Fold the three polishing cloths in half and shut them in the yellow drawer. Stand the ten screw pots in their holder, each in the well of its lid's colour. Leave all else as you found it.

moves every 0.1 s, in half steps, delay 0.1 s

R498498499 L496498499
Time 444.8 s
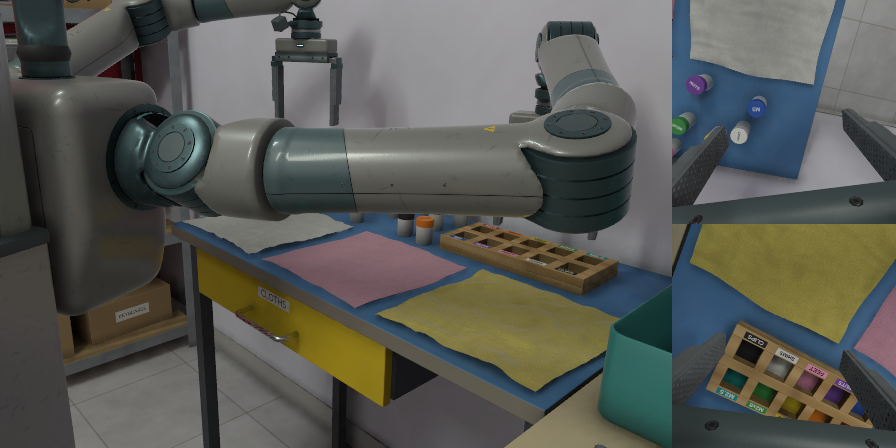C518 R582572467500600500412500548128e557531390 L486547579500600500412500548128e402492571

R490494505500496500500 L488498504500504500500
R478490513500490500500 L475498509500510500500
R458484524500480500500 L456500519500520500500
R441478535500470500500 L438500527500530500500
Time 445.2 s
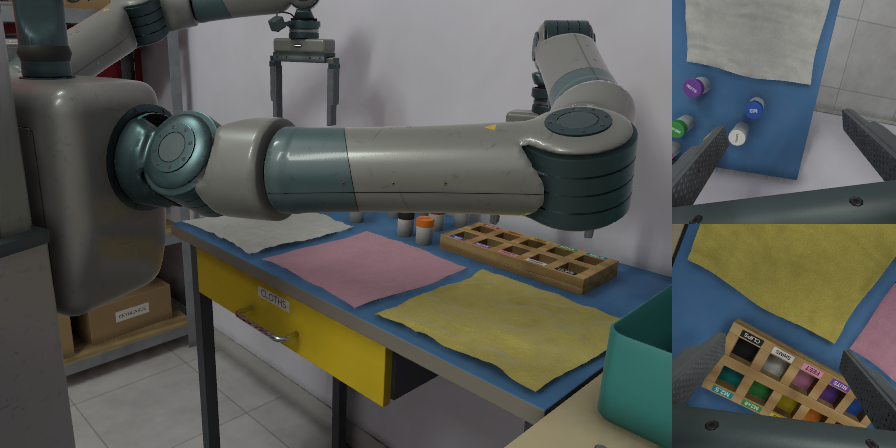C518 R580571468500600500411500545128e557530390 L484547580500600500414500551128e400493572

R429474543500464500500 L425500533500536500500
R426472546500460500500 L420500533500540500500e428508534
R423474547500460500500 L418502534500540500500e427508532
R423476547500460500500 L418502534500540500500e428510530
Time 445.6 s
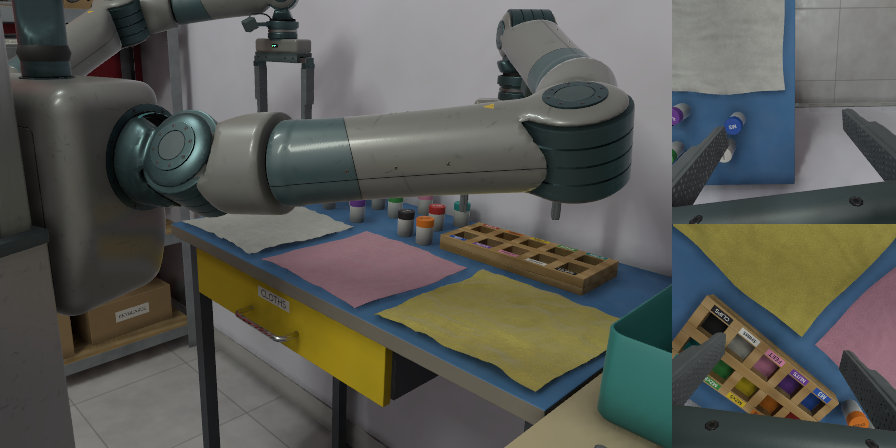C518 R567567477500600500402500521128e558523396 L470548587500600500429500571128e386494579

R421476546502460501500 L417500536500538500500e426514529
R421478548502462501500 L414500537500538500500e427516527
R420480550501462503500 L414500537500538500500e426518525
R422484551499460502500 L414502537500540500500e427518521
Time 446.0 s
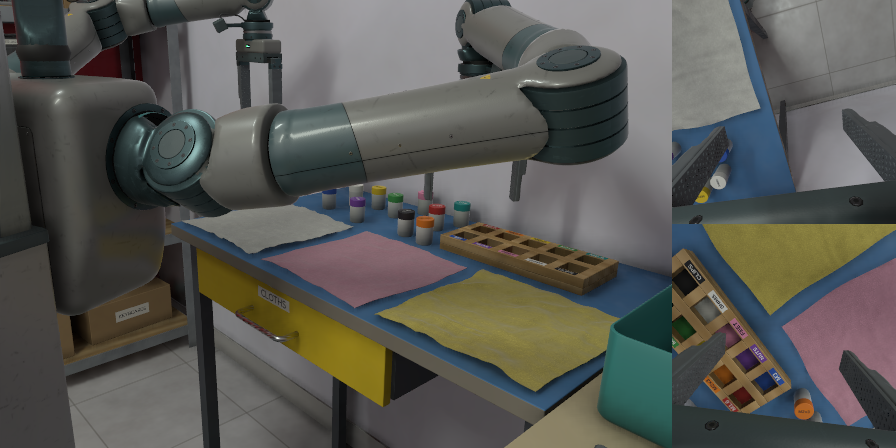C518 R555564484501600500400501501128e559517400 L457548592500600500445500584128e375495583

R423486549500460500500 L414502537499540502500e431518518
R426488546500460500500e501464556 L417502536499540502500e432518514
R426490546502462501500e501466556 L419500537500538500500e435518513
R428492547501462503500e498466559 L419500537500538500500e434520510
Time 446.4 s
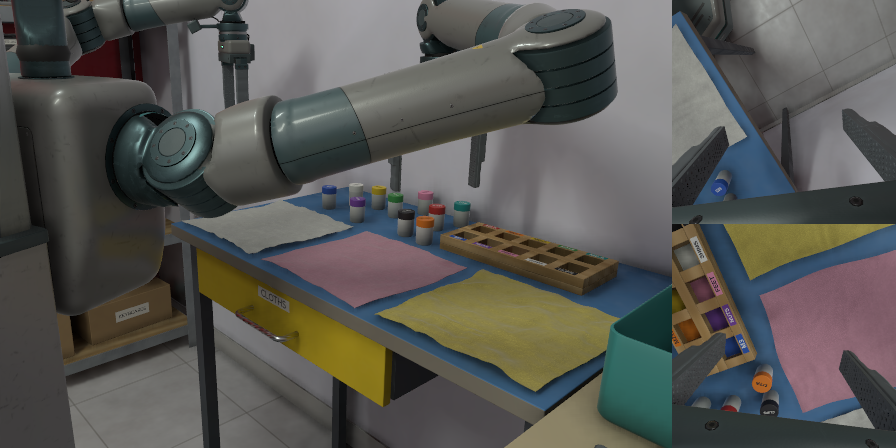C518 R542561493501600499403501476128e559508410 L443549599500600500467500594128e362498587

R427494549502460501500e495460562 L416502538500540500500e434520510
R425496548500460500500e493460566 L414502537500540500500
R425496548500460500500e492462570 L414502537500540500500
R423498549499460502500e490464574 L413502536500538500500
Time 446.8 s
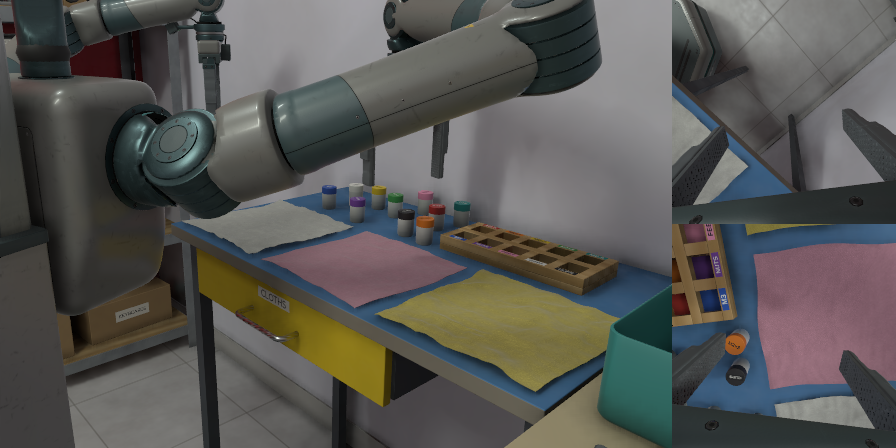C518 R528561502501600500413500451128e558500423 L427549607501600500494500600128e346502588

R424498550501462503500e487464577 L412502538499538502500
R424498550502462501500 L414502539499538502500
R423498549502462501500 L414502539500540500500e440512494
R423498549502460501500 L414502539502540501500e438504488
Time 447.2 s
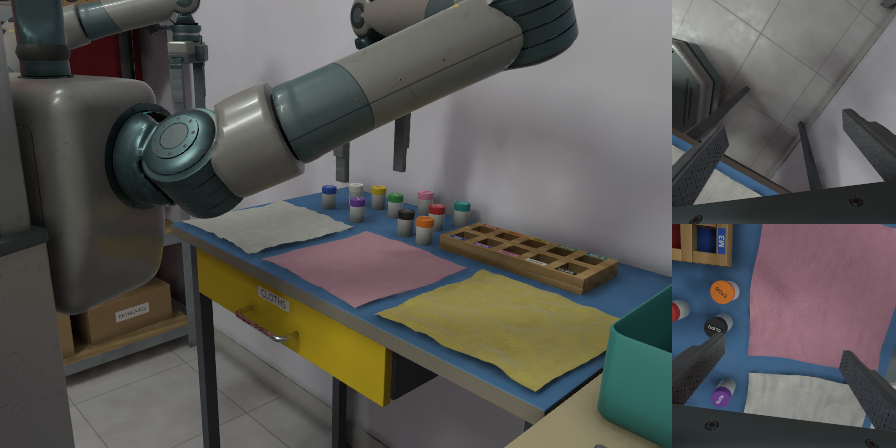C518 R516561510500600500425500434128e556495433 L414550613500600499515501599128e337505588

R423498549500460500500 L414502539502540501500e439504487
R424498550500460500500 L414502537502538501500e444508489
R433500545500464500500 L424502535500534500500e454516492
R445498536501472503500 L438500527500528500500e464512492
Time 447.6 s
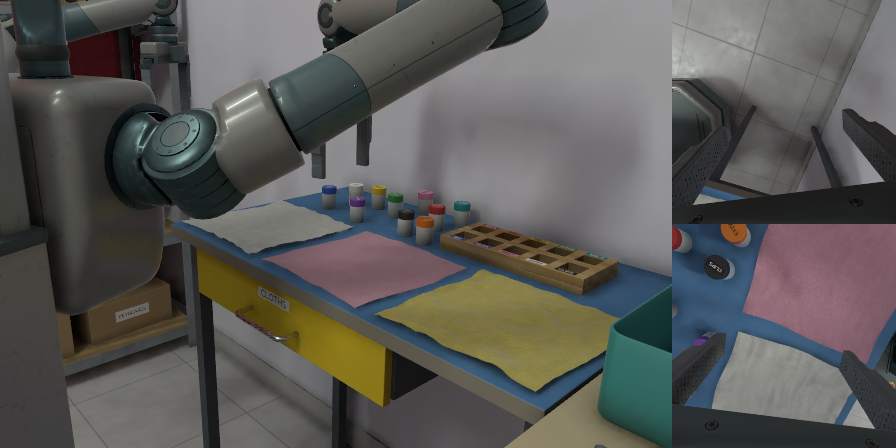C518 R502561520501600499445500416128e550488451 L397551621500600500540500592128e323507586

R463498522501482503500 L459500516500520500500
hold
hold
hold
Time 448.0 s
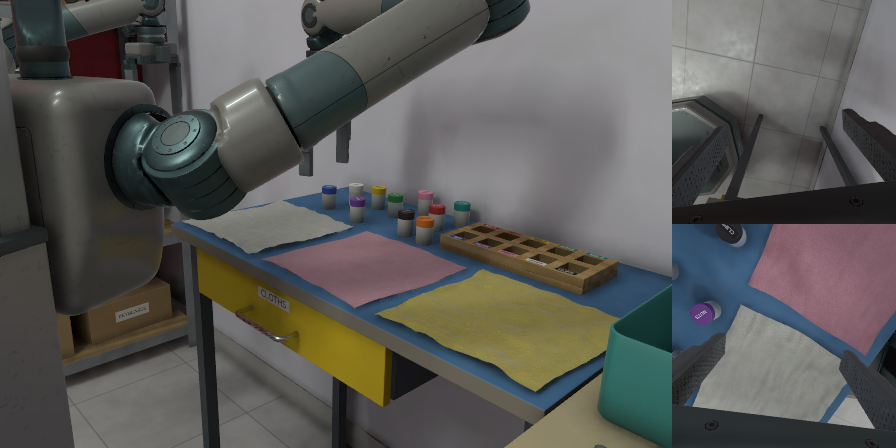C518 R497561523500600500452500412128e549488456 L392551623501600500548500588128e320508585

hold
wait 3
R500496496 L500496496
hold
hold
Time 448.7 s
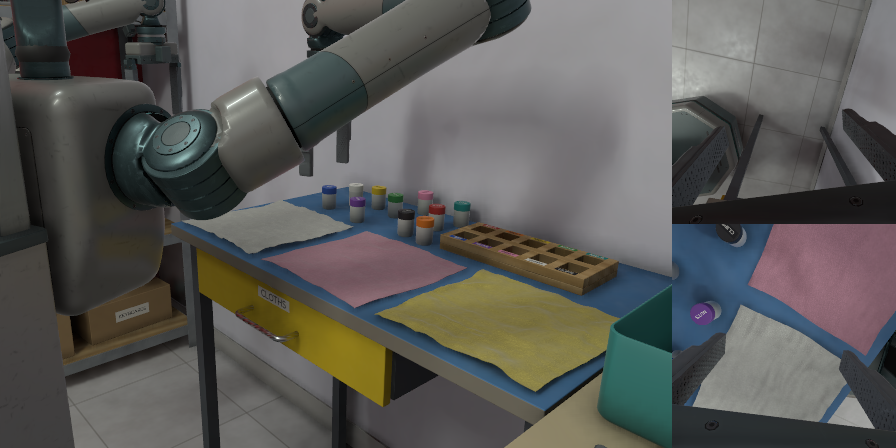C518 R497561523500600500452500412128e549488456 L392551623500600500548500588128e320508585

hold
hold
B497498497
B489495491
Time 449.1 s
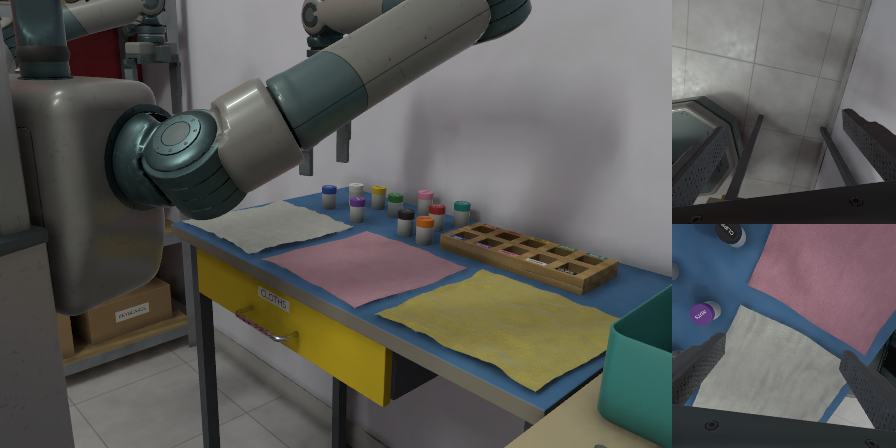C518 R497561523500600500452500412128e549488456 L392551623500600500548500588128e320508585

B477489481
B465484472
R502496490 L502490490 B455480464
B448477458
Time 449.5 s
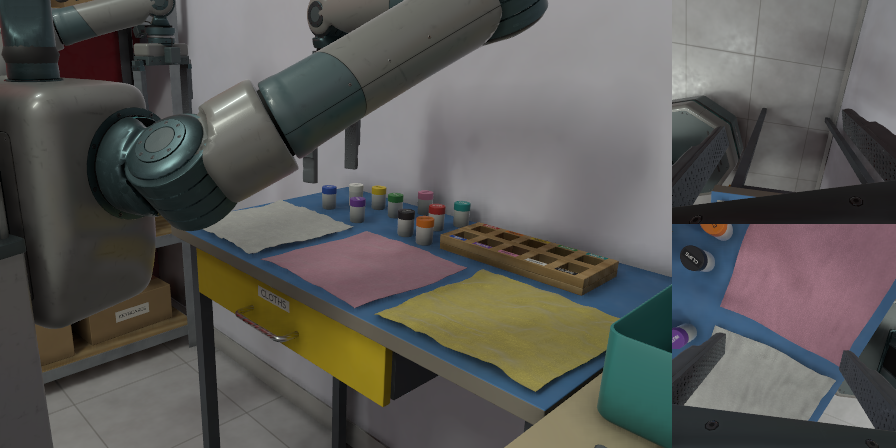C518 R502561500500600500445500416128e548488429 L405551608500600500555500584128e329508576

B442475453
B439474450
B439474449
B441474451
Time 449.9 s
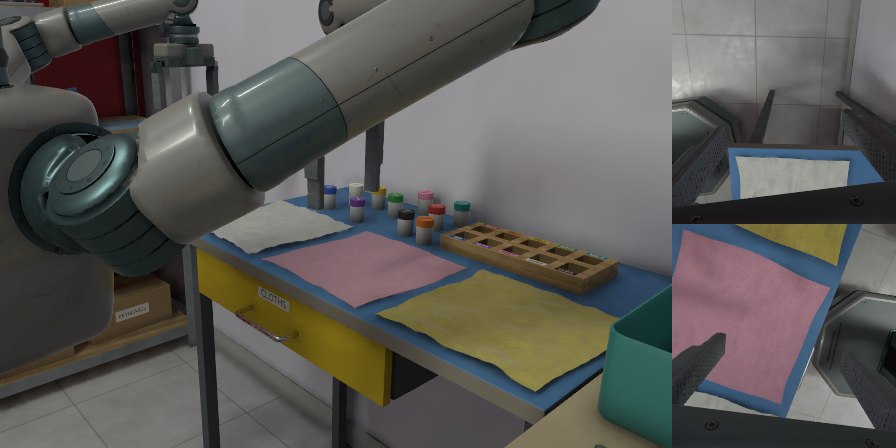C518 R506561458500600500434500425128e541488381 L425551578500600500566500575128e346508557

B445476454
B451478459
B460482466
B470486475
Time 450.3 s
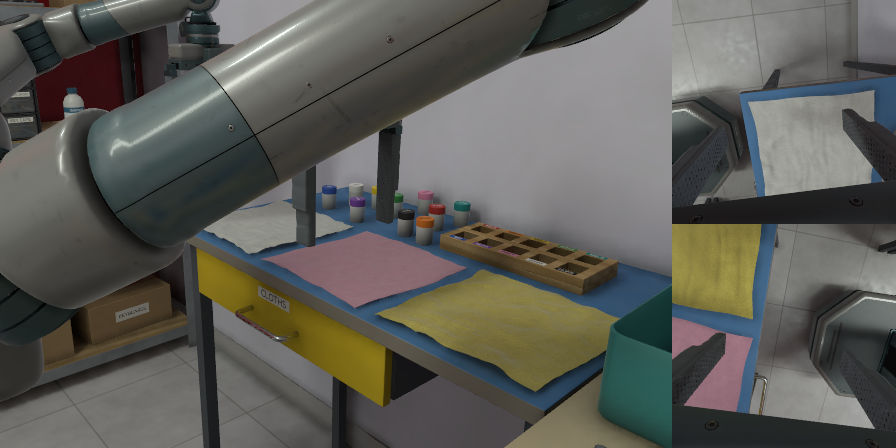C518 R505560425500600500426500433128e533488349 L437550553500600500574500568128e356508543

B481492484
hold
hold
hold
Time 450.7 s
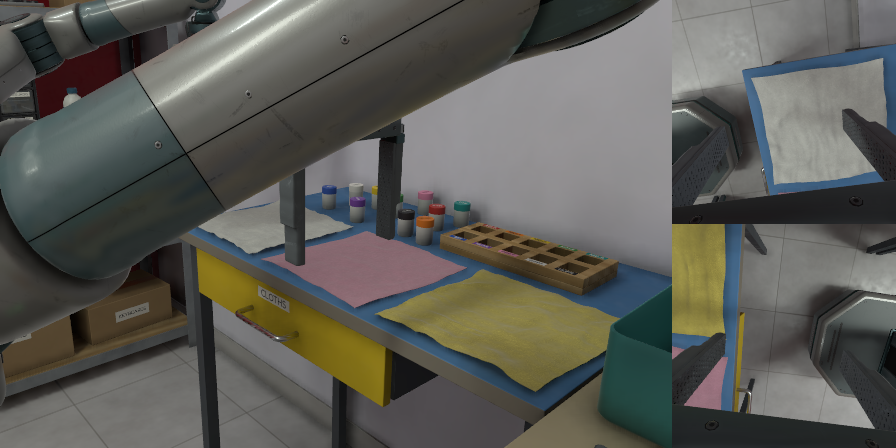C518 R503561414500600500424500435128e527488333 L441551545500600500576500565128e360508535

hold
hold
hold
hold
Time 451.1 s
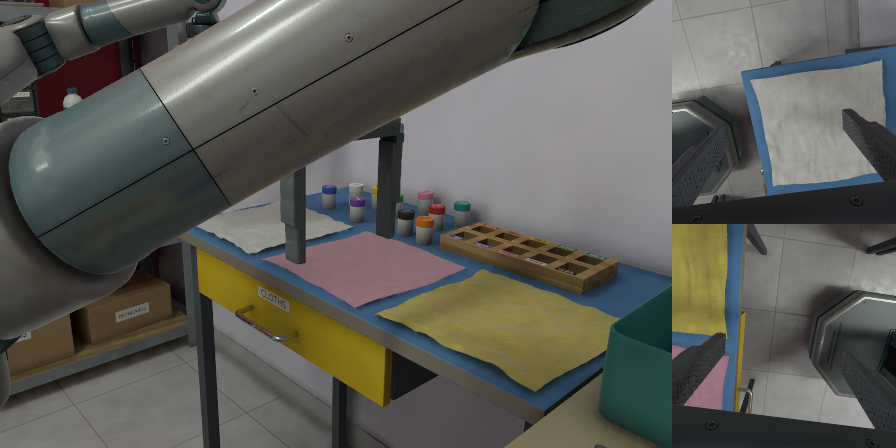C518 R503560414500600500424500435128e527488333 L441551545500600500576500565128e360508536

hold
E503499
E521496
E552491
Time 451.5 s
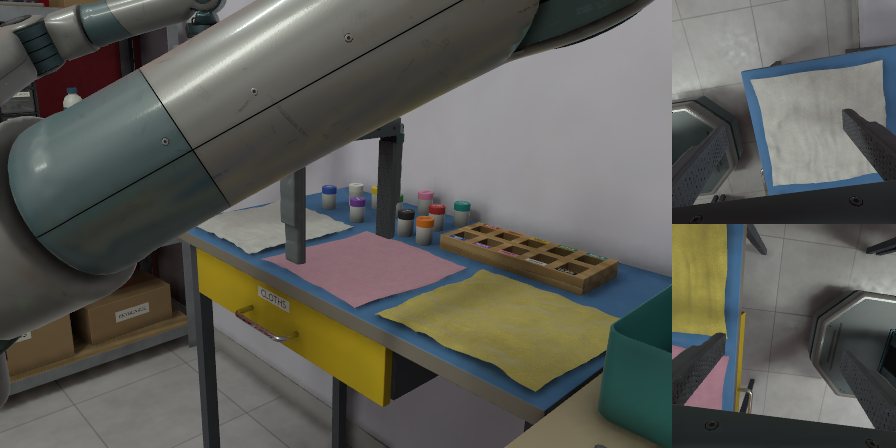C518 R503561414500600500424500435128e527488333 L441551545500600500576500565128e360508536

E586484
E612480
E620478
E609480
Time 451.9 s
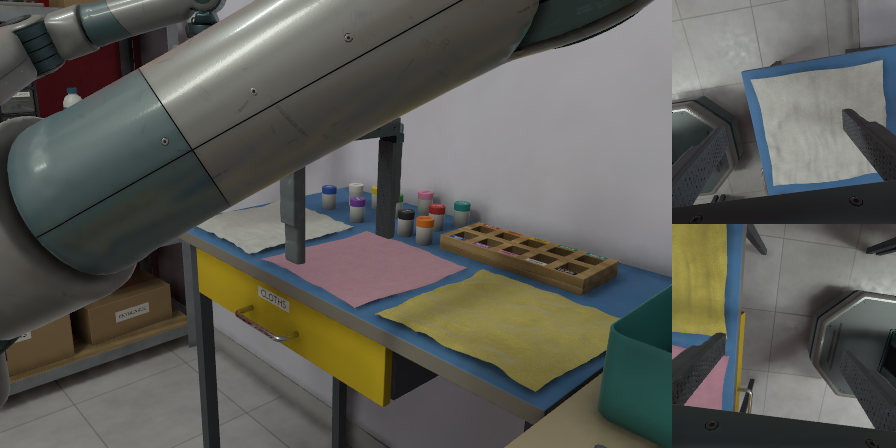C518 R503561414500600500424500435128e527488333 L441551545500600500576500565128e360508536

E579485
hold
hold
hold
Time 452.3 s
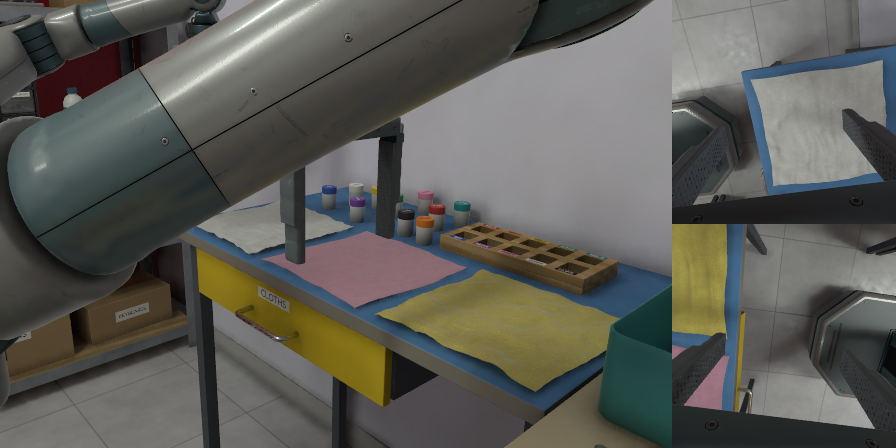C518 R503561414500600500424500435128e527488333 L441551545500600500576500565128e360508536

hold
hold
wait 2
R486504514501500498492
R471512531504500495475
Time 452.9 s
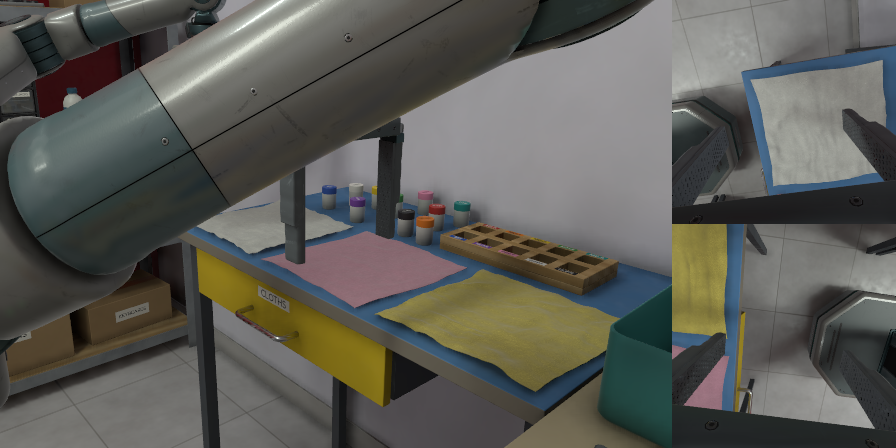C518 R503561414500600500424500435128e527488333 L441551545500600500576500565128e360508536

R449524557506500492500
R435532576508500491484e487476596 L498498499
R426536587509500489500e480474614
R424536590509498489484e473474621
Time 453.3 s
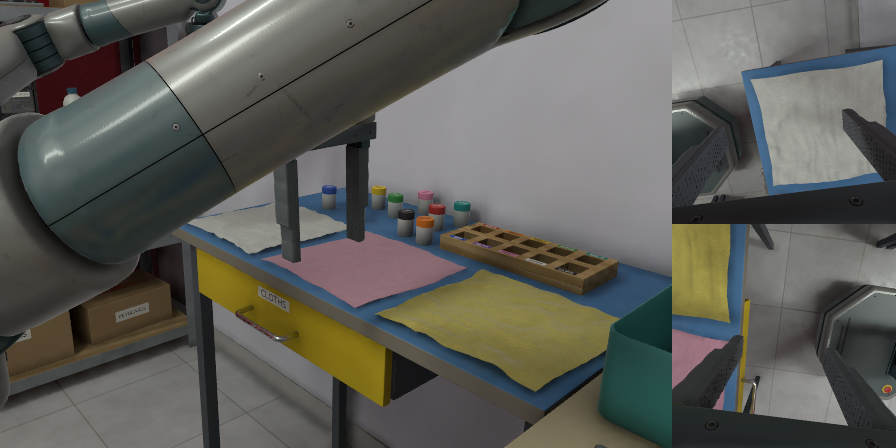C518 R496564423504600503424504436087e526485343 L441551545500600500576500565128e360508536

R421536590511498491500e469482623
R424536590511498491483e462484625
R424536590511500491500
R424538590512500489482
